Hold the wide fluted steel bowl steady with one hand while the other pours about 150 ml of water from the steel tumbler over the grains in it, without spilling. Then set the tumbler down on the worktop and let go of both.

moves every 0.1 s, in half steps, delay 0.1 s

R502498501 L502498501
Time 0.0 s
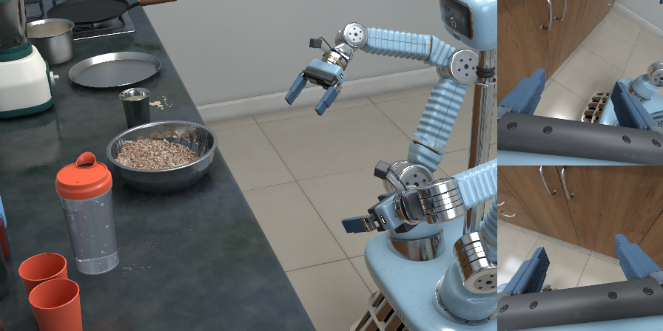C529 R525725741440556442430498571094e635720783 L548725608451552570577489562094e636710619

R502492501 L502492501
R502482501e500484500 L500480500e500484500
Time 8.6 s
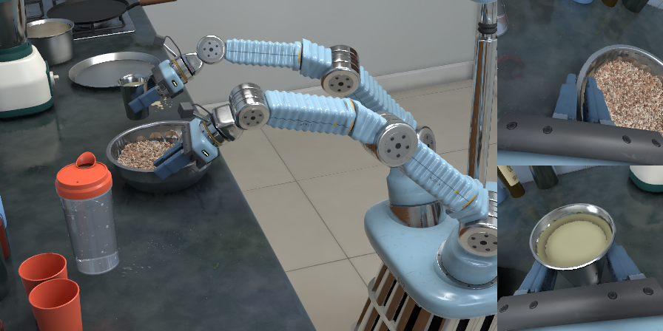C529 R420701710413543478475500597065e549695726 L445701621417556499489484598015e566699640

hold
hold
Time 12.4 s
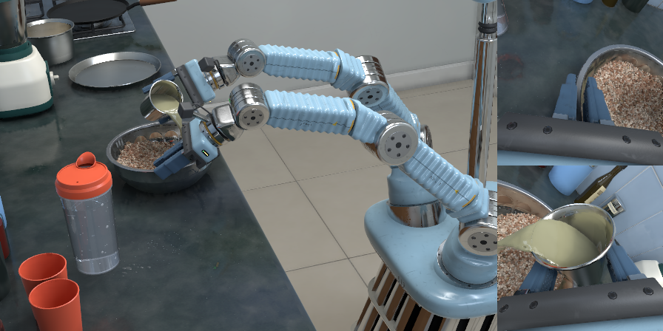C529 R440684663409531471459418541065e562695707 L445701621417556499489484598015e566699640

R502492501516500512500
R502492501515500513500
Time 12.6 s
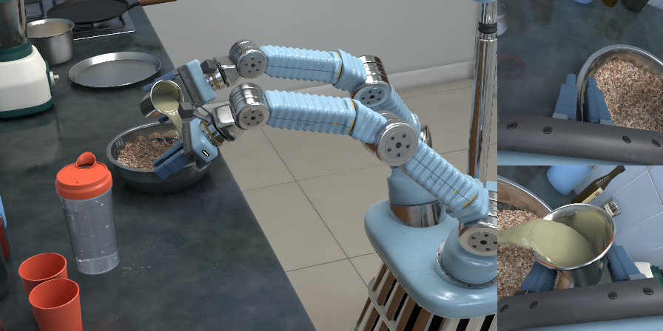C529 R440683663408529473463414535065e564695706 L445701621417556499489484598015e566699640

R503492499514500512500
R504492500515500511500
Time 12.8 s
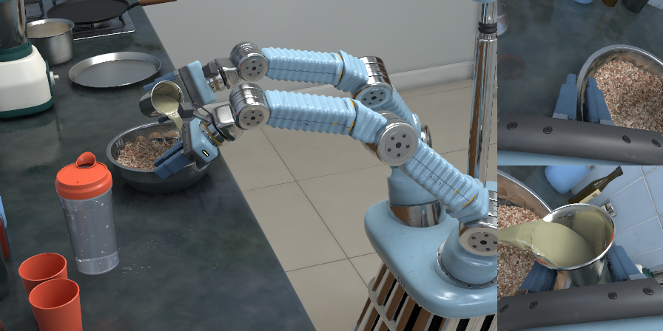C529 R440683663407526475467411531065e565695706 L445701621417556499489484598015e566699640

R503496499516500512500
R503496499516500512500
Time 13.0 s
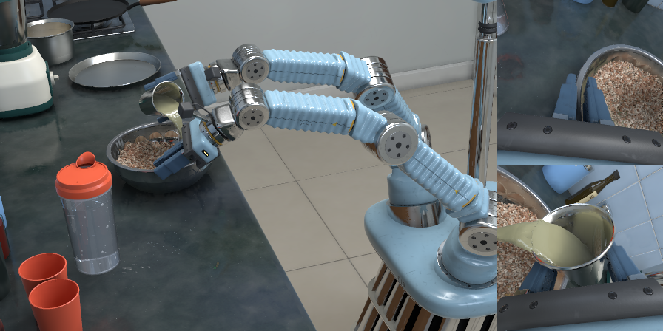C529 R440683663406524476470408526065e566695705 L445701621417556499489484598015e566699640

R503494499513500510500
R504494500508500507500
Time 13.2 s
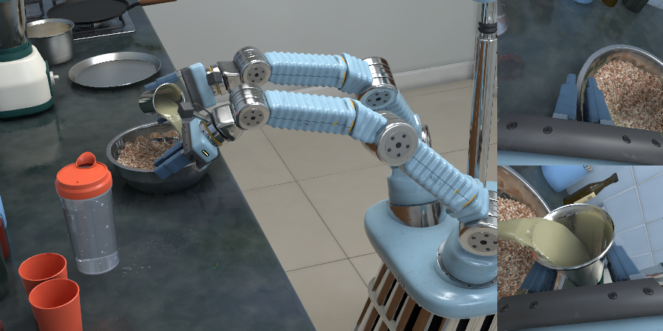C529 R440683663405521477474406520065e567695704 L445701621417556499489484598015e566699640

hold
R502496501
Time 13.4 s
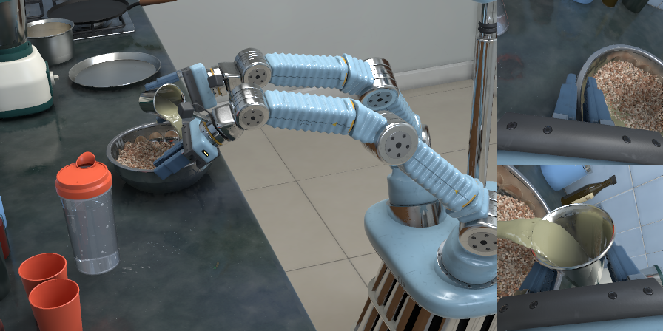C529 R440682662405520478476405518065e567695703 L445701621417556499489484598015e566699640

hold
hold
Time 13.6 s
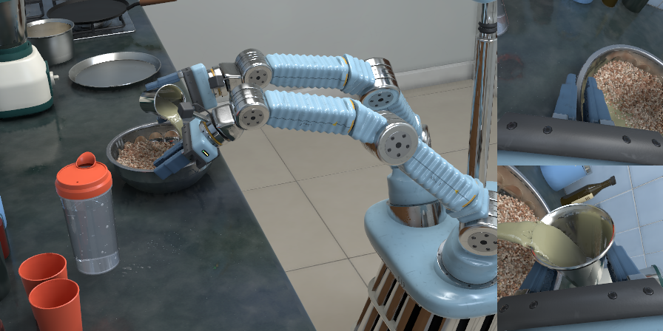C529 R440682662405520478476405518065e567695703 L445701621417556499489484598015e566699640

R501498503491500495500
R501500503484500488500
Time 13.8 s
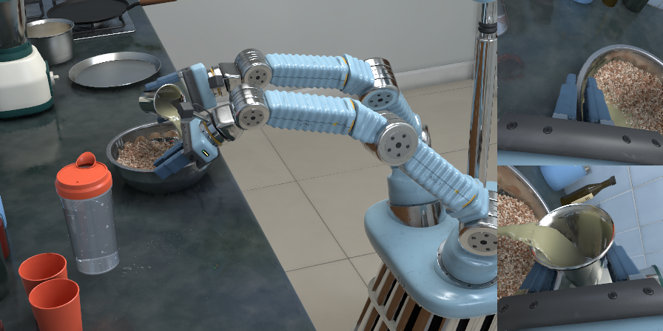C529 R440682662405520478476405518065e567695704 L445701621417556499489484598015e566699640

R500500504476500482500
R501502503473500480500
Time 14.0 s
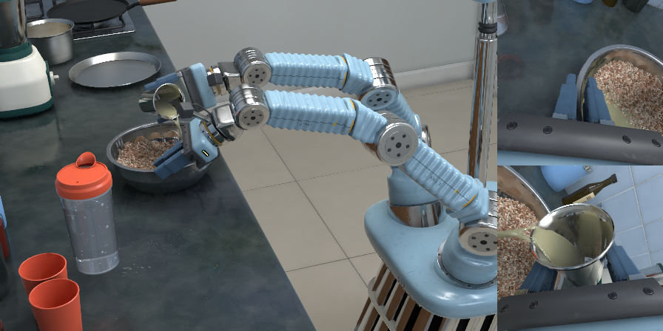C529 R440683663405522477472407523065e566695704 L445701621417556499489484598015e566699640

R501504503469500478500
R502504501469500478500
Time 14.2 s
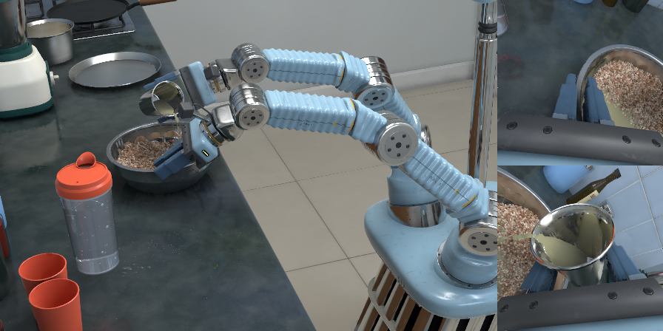C529 R440683663407527474466412532065e564695706 L445701621417556499489484598015e566699640

R503504502469500478500
R505504499469500478500
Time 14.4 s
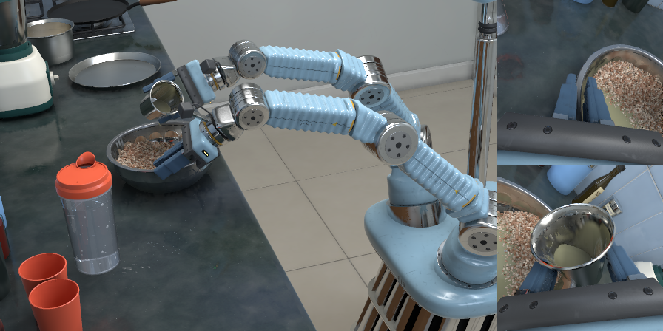C529 R440684663410532470457421544065e561695708 L445701621417556499489484598015e566699640

R505506499469500478500
R506504494471498479500
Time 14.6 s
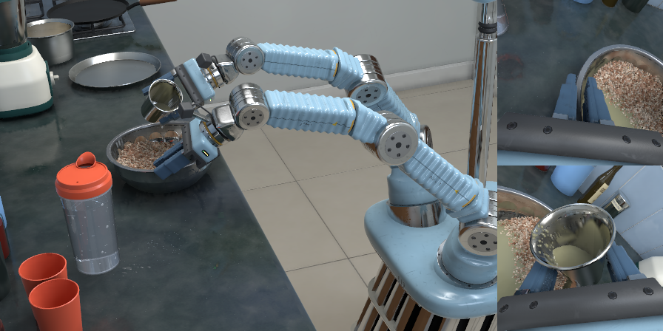C529 R440685663413536467451430552065e560695710 L445701621417556499489484598015e566699640

R506502494471498479500
R508500493469500478500
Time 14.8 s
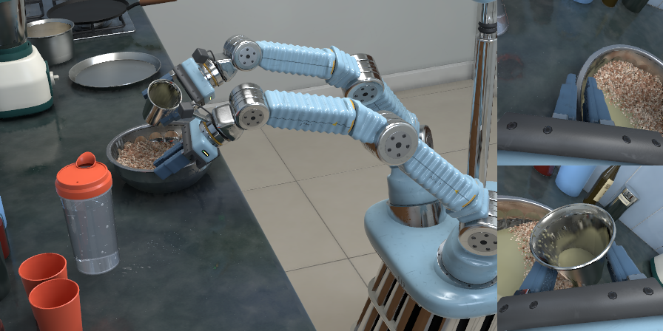C529 R440686662416539462446439559065e558695712 L445701621417556499489484598015e566699640

R507498495469500478500
R508498493471500479500
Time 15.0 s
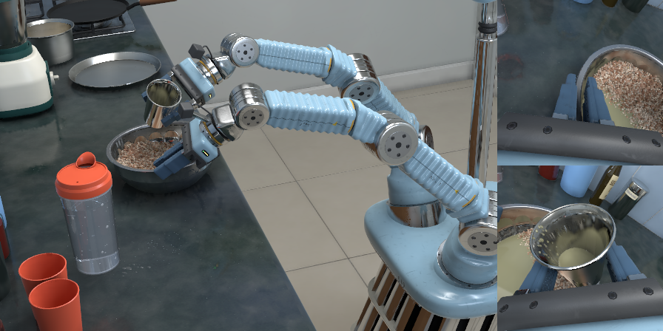C529 R441686661418541459443448563065e557695712 L445701621417556499489484598015e566699640

R508498493476500482500
R508500493482500487500
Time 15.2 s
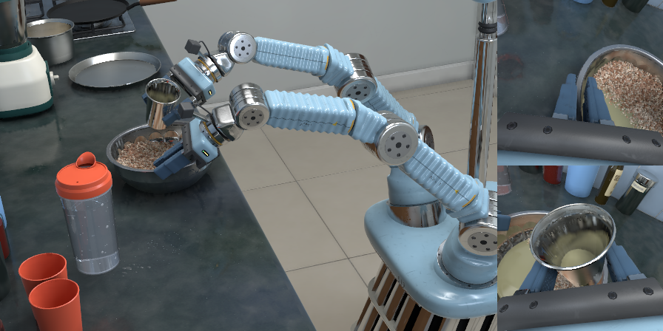C529 R441686661421542455439460568065e555695714 L445701621417556499489484598015e566699640

R504498498490498494500
hold
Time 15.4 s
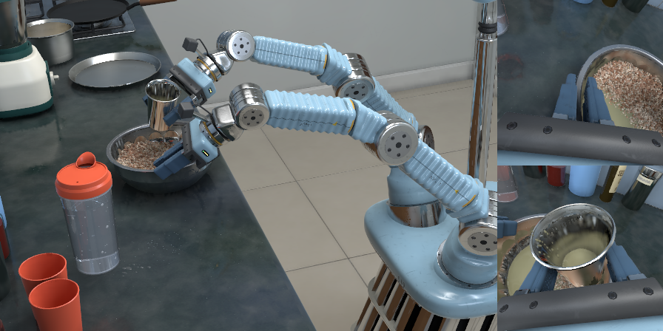C529 R442687660424543452437469571065e554695715 L445701621417556499489484598015e566699640

R502496501500500500500
hold
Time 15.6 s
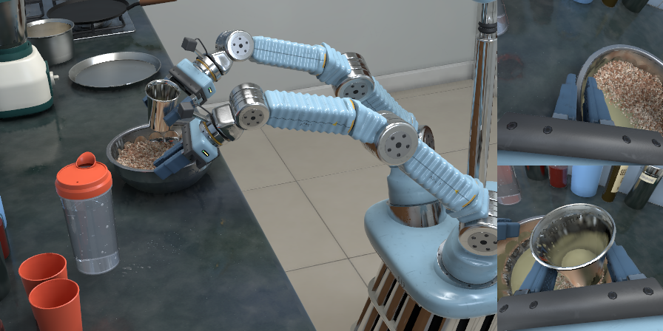C529 R442687660424543451436470571065e554695715 L445701621417556500489484598015e566699640

hold
hold
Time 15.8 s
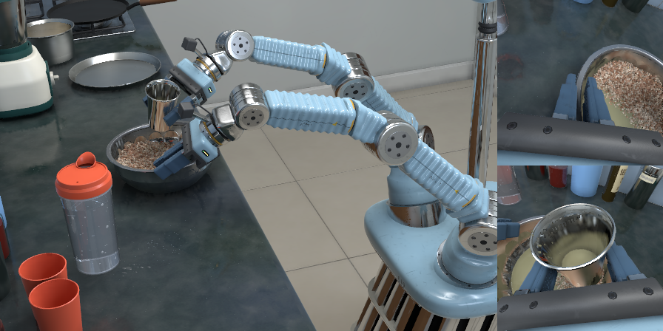C529 R442686660424543451437469571065e554696715 L445701621417556500489484598015e566699640

hold
hold
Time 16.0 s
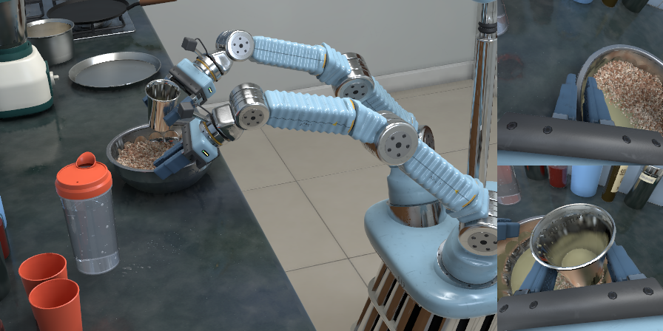C529 R442686660424543451437469571065e554696715 L445701621417556500489484598015e566699640

hold
hold
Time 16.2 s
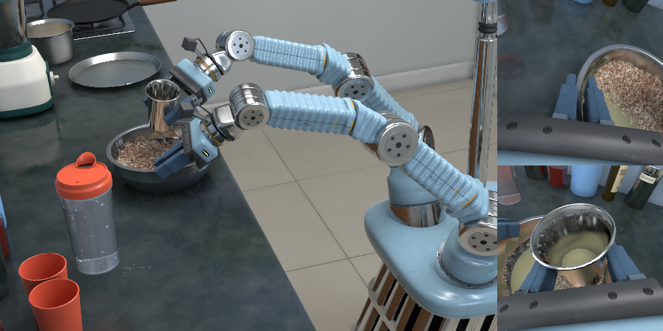C529 R442687660424543451437469571065e554696715 L445701621417556500489484598015e566699640

hold
hold
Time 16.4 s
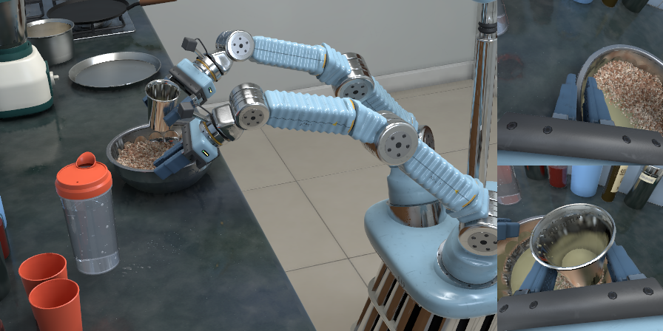C529 R442687660424543451437469571065e554696715 L445701621417556500489484598015e566699640

hold
hold
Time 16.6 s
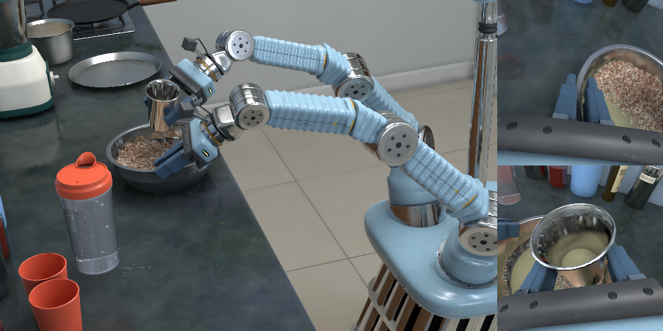C529 R442687660424543451437469571065e554696715 L445701621417556500489484598015e566699640

R498494511498502499500
R494492522497504498500
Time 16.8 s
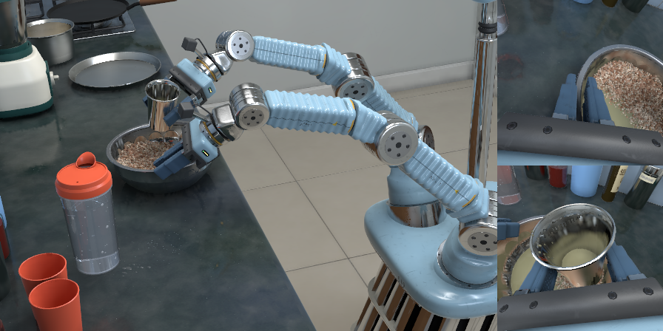C529 R442687660424543451437469571065e554696715 L445701621417556500489484598015e566699640

R485490542494510494500
R475488559489514491500
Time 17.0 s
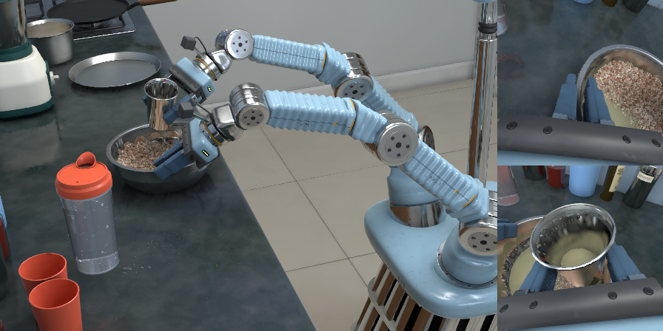C529 R441686662424543452438471573065e553696716 L445701621417556499489484598015e566699640

R465488581484520491500
R460492597482524492500
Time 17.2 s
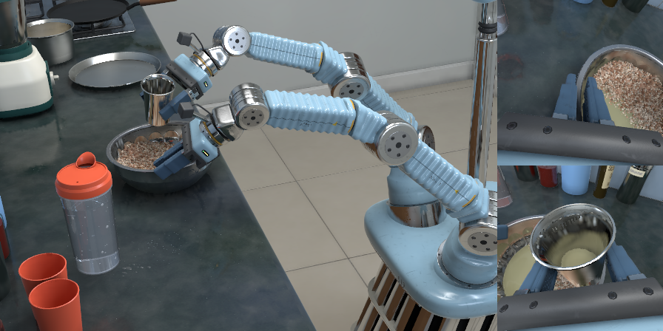C529 R438685669423544454441477577065e550696719 L445701621417556500489484598015e566699640

R455500606482526492500
R455508606482526492500
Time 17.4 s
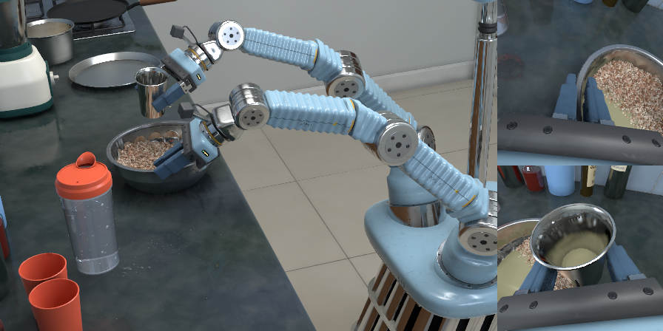C529 R434685677421544458446482582065e550696721 L445701621417556500489484598015e566699640

R455520606483526493500
R458532601487526495500e492504514
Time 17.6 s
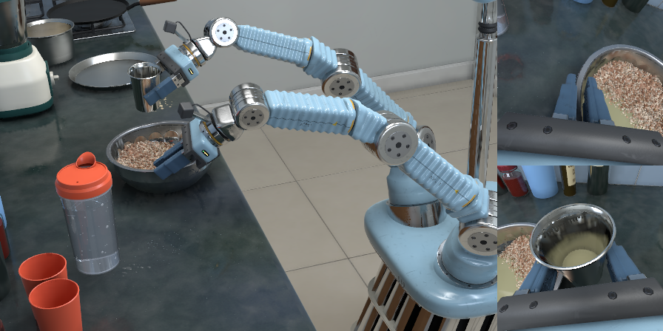C529 R428686690418543463455491589065e547695726 L445701621417556500489484598015e566699640

R463550587489526496500
R469564574490526497500
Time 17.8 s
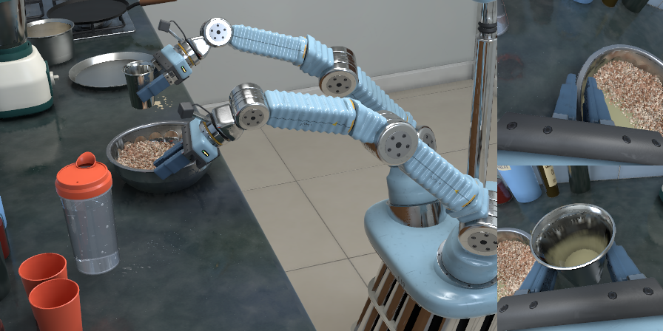C529 R424690700416544468463495593065e547695726 L445701621417556500489484598015e566699640

R481566553494520499500
R489562531497514501500
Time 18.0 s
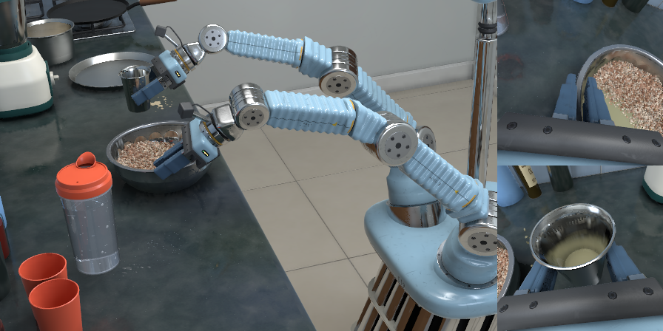C529 R421698707414543474471499596065e549694726 L445701621417556500489484598015e566699640

R497552512
R501540503
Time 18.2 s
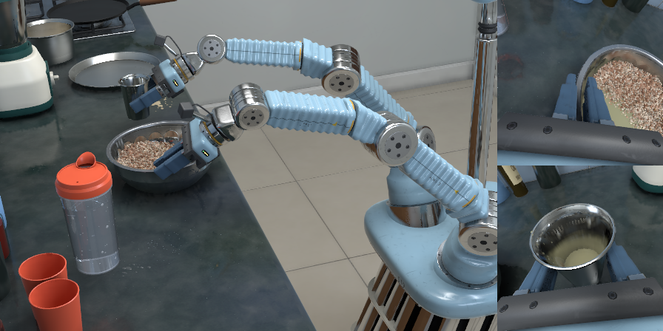C529 R420704710412543478475500597065e550694725 L445701621417556500489484598015e566699640

R503526502
R503518502
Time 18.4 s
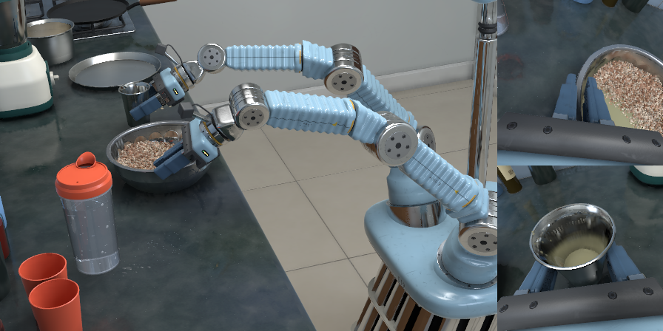C529 R420708710412543478475500597065e551693725 L445701621417556500489484598015e566699640

R503510499
R503504499
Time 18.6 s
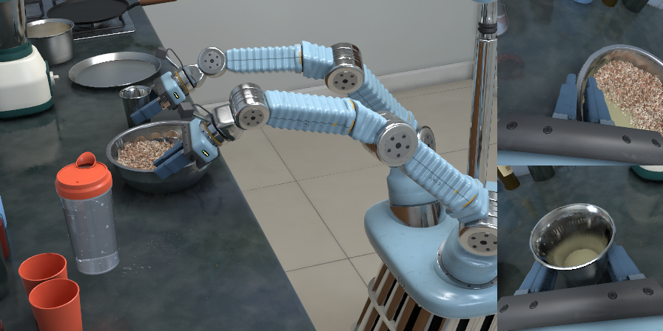C529 R420710710412543478475500597065e551693726 L445701621417556500489484598015e566699640

R502500501
R502498501
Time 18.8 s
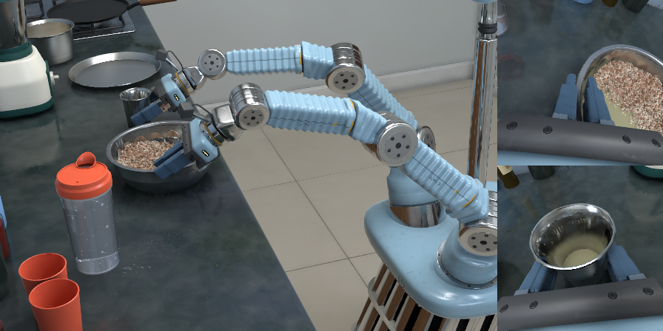C529 R420710710412543478475500597065e551693726 L445701621417556500489484598015e566699640

hold
hold
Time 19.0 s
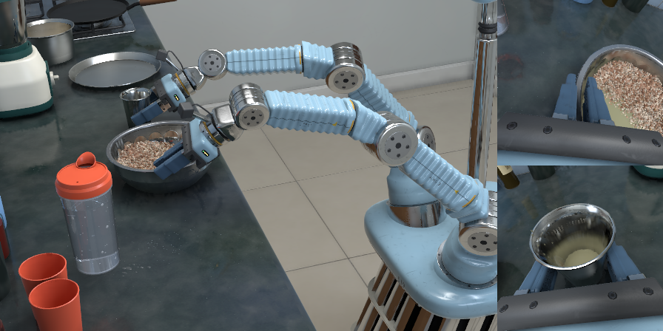C529 R420710710412543478475500597065e551693726 L445701621417556500489484598015e566699640

R502496501
hold
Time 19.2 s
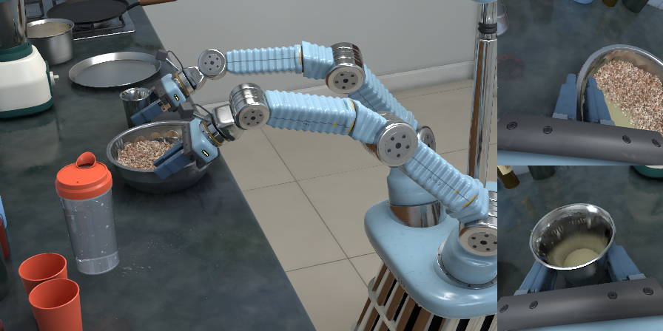C529 R420710710412543478475500597065e551693726 L445701621417556500489484598015e566699640

hold
hold
